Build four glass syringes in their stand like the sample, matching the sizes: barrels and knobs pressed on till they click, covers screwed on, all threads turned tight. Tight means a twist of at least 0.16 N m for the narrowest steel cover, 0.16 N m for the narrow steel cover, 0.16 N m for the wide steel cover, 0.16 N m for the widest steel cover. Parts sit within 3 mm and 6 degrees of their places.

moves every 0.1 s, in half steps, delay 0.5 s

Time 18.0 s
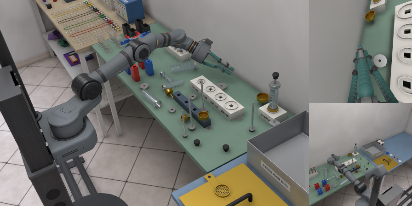C537 R562743621581549467464498407016e454696610

hold
hold
hold
hold
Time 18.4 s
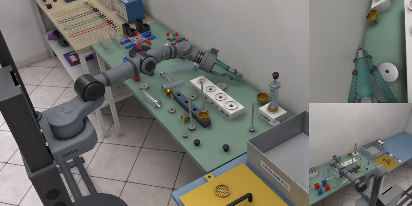C537 R569750618585541467462504408016e459711608

R468494505500500500516
R432488508e435434528
R399478516e414418529
R388476512497500501500e407426524
R401482506481494510500
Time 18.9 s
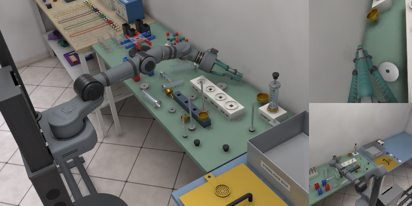C537 R569750618585541467463504407016e459711608

R423482504461486517500
R443490503447480525500
R454492503444478528500
R455492504442476529500
